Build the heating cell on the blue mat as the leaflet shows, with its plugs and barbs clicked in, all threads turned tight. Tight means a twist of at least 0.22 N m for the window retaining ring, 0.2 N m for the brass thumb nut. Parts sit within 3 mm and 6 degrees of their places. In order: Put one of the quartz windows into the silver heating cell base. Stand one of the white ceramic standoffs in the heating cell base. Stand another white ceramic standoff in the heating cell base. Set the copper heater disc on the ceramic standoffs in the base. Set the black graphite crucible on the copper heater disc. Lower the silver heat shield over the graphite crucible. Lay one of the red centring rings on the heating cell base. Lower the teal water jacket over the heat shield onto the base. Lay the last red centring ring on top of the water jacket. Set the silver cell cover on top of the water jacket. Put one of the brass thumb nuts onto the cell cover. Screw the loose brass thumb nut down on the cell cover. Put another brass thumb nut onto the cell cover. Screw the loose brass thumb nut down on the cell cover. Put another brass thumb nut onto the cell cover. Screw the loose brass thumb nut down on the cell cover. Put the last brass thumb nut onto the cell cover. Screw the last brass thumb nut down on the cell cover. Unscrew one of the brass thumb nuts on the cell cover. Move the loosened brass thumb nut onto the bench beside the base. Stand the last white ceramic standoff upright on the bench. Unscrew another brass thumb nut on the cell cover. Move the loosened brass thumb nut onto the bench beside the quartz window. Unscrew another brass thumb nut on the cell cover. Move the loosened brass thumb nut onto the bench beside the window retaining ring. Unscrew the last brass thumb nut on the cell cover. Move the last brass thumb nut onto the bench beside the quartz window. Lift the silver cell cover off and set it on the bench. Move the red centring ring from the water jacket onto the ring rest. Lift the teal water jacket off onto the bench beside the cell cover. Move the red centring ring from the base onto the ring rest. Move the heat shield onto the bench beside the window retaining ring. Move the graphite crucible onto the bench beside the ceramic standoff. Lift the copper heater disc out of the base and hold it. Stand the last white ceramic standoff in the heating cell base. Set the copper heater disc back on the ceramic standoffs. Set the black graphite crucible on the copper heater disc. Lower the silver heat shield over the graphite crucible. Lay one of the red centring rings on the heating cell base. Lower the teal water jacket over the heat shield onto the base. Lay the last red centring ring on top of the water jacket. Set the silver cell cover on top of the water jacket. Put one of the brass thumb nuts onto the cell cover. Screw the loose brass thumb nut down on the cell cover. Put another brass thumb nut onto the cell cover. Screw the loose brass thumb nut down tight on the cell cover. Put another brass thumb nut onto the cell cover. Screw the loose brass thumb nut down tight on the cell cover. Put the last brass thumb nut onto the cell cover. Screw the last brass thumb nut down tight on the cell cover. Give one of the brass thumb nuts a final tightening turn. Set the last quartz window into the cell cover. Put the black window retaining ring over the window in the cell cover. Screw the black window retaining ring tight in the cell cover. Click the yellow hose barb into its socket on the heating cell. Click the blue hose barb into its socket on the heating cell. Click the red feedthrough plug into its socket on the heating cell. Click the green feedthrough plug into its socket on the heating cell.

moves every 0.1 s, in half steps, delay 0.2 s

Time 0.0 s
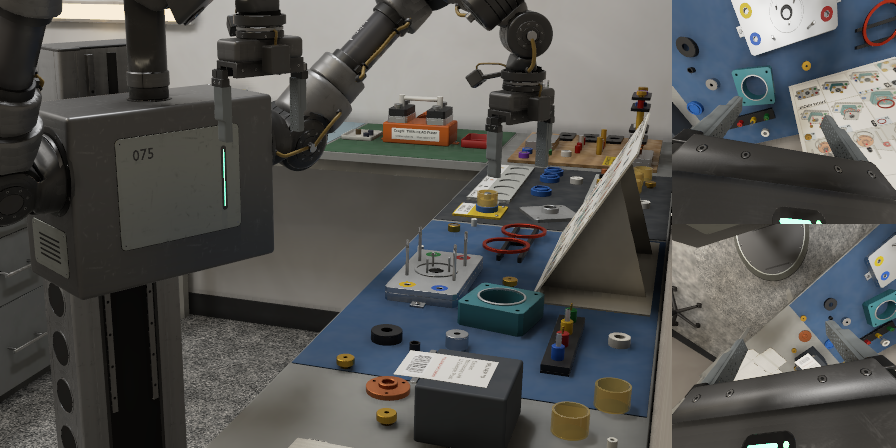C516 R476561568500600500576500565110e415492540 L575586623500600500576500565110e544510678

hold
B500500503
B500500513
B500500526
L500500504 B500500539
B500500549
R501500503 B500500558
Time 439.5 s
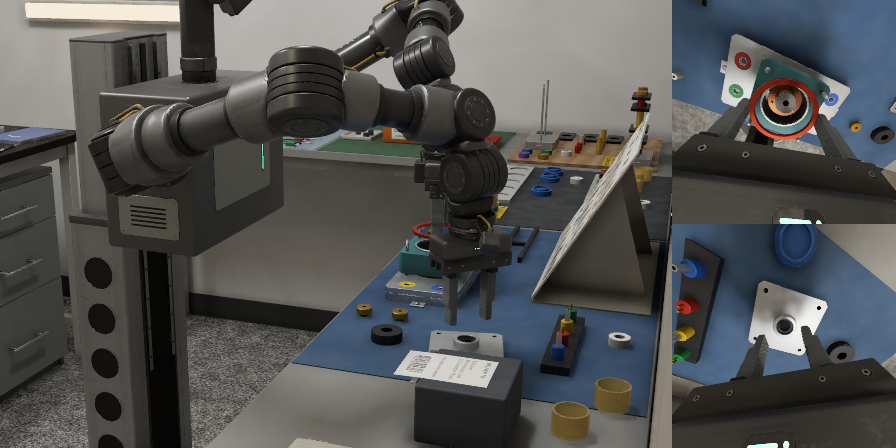C516 R549627573501600500408501461047e491541558 L548616648500600500485500401090e546526710

R489474625499454502500e516466554 L582506605500464500500
R485484630502454501500e520474560 L578510604501464498500
R483486629502454501500 L576510603501464498500
R483486629500454500500 L576508603500462500500
R485486630500454500500 L578510604500462500500e504516569
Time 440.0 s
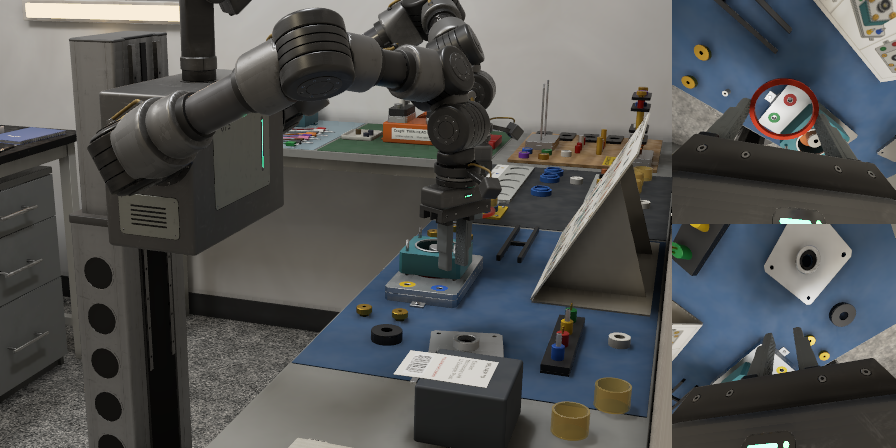C516 R546617603500600500431500428027e495532573 L567616674500600500516500401090e550529734

R487492620502456501500 L578510604501464498500e501514561
R488500601502462501500 L579510602501464498500e501518555
R493514564500476500500 L577514601501464498500e502522546
R498526532500488500500 L574524598503464499500
R501524509502496501500 L555548570503472499500
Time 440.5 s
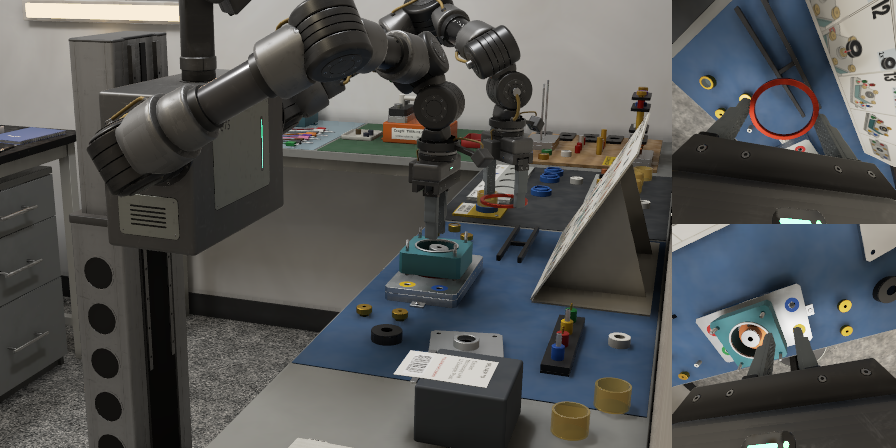C516 R542616634500600500463500407027e501530592 L588619702500600500549500413090e551534751

R500516500 L534570542500482500500
R499508497 L515566517500492500500
L505546504
L499526497501500498500
L497514497
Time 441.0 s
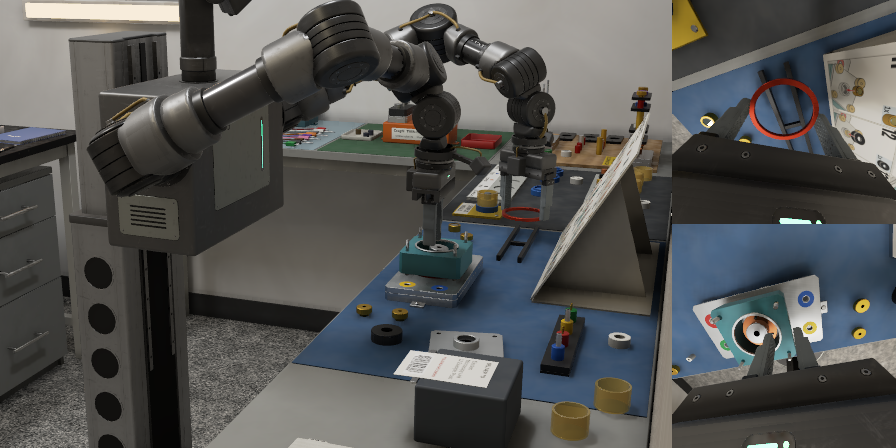C516 R543620636499600500465500406027e502533592 L598633716500600500564500423090e555544755

L499506497
hold
hold
hold
R498516499 L497508501
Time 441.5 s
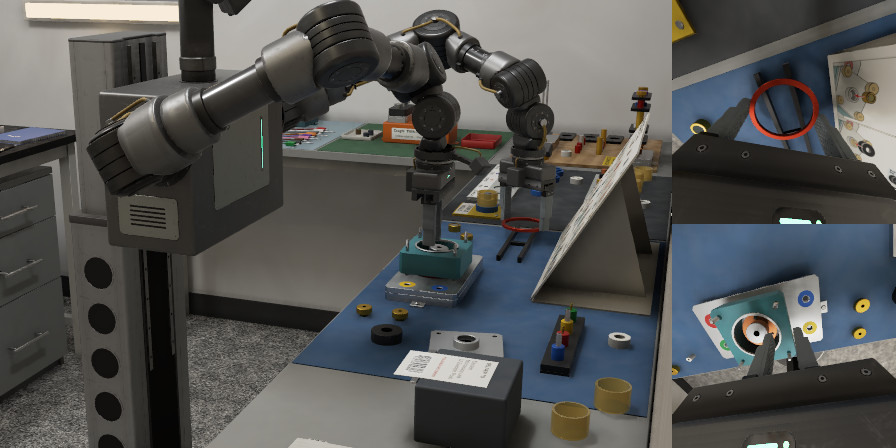C516 R543620636499600500465500406027e502533592 L598636715500600500564500423090e555546755

R496534500499500497500 L497518501
R497538501 L500518500
R500530500 L500512500
R500520500
R498512499
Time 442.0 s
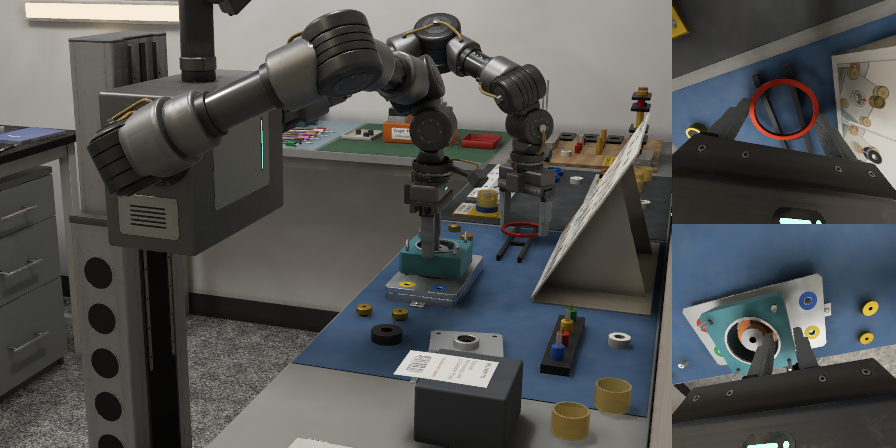C516 R542627636500600500465500406027e504537591 L598639715500600500564500423090e556547755

R498506499
hold
R500500500
R500498500500500500484 L498500499500500500512
hold
hold
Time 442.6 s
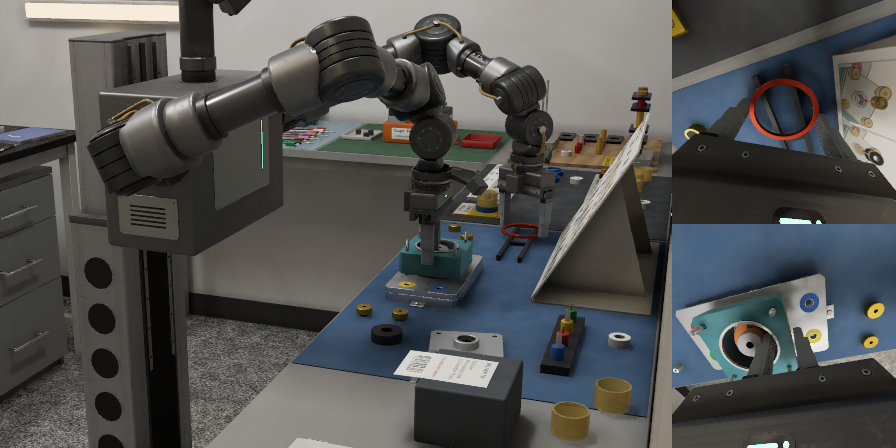C516 R542629636500600500465500406027e505538591 L598639715500600500564500423090e556548755

hold
L500498500
L500488500
L500476500
L500474500
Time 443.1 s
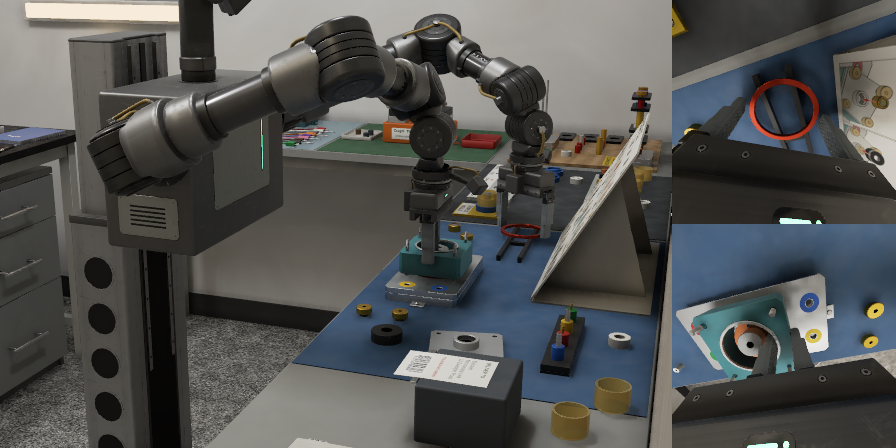C516 R542629636500600500465500406020e505538591 L598639715500600500564500423102e556547755

L500480500
L500488500
hold
hold
hold
